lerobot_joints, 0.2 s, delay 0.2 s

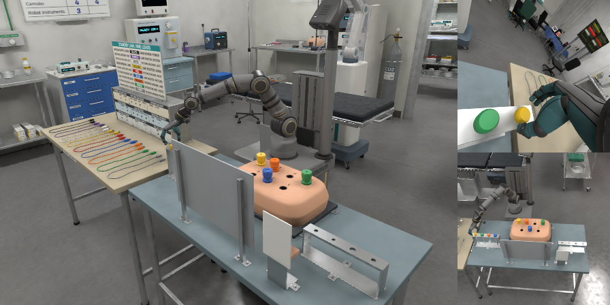R joints 11 25 -26 87 5 35 10, 516 -293 182, 0 0 -100, 71 -71 0, 46, tips 13 10 104, 20 69 106, 5 69 105. Torso joints 472. Base. Camera 1272 984 757, -60 -69 -40, -74 67 -4
{"j1.pos": 11.2, "j2.pos": 24.5, "j3.pos": -26.2, "j4.pos": 86.9, "j5.pos": 4.9, "j6.pos": 34.5, "j7.pos": 10.1, "grip.pos": 57, "thumb_x.pos": 12.6, "thumb_y.pos": 10.1, "thumb_z.pos": 104.4, "index_x.pos": 19.8, "index_y.pos": 68.7, "index_z.pos": 105.6, "middle_x.pos": 5.1, "middle_y.pos": 68.7, "middle_z.pos": 105.2, "t1.pos": 472.3, "forward.pos": 0.0, "left.pos": 0.0, "turn_left.pos": 0.0}

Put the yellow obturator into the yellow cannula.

{"j1.pos": 11.1, "j2.pos": 25.3, "j3.pos": -26.0, "j4.pos": 88.7, "j5.pos": 5.2, "j6.pos": 32.1, "j7.pos": 10.3, "grip.pos": 43, "thumb_x.pos": 12.6, "thumb_y.pos": 15.1, "thumb_z.pos": 104.4, "index_x.pos": 19.8, "index_y.pos": 63.7, "index_z.pos": 105.6, "middle_x.pos": 5.1, "middle_y.pos": 62.7, "middle_z.pos": 105.2, "t1.pos": 472.3, "forward.pos": 0.0, "left.pos": -0.2, "turn_left.pos": 0.0}
